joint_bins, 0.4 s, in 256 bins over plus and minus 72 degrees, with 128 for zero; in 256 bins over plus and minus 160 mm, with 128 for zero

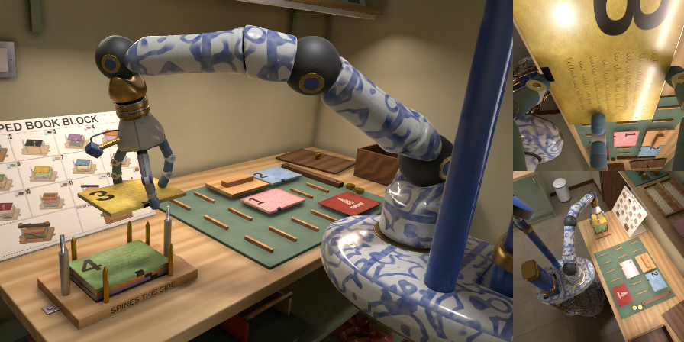R joints -70 54 -42 53 21 93 73, 425 404 202, -2 -28 -96, 82 -56 15, 95, tips 0 -66 147, 74 42 144, -13 7 146. Torso joints 523. Base. Camera -265 873 508, 64 -71 -31, -72 -69 8

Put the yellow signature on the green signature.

131 139 132 122 132 122 133 144 128 128 128 128 128 128 128 128 128 128 128 128 128
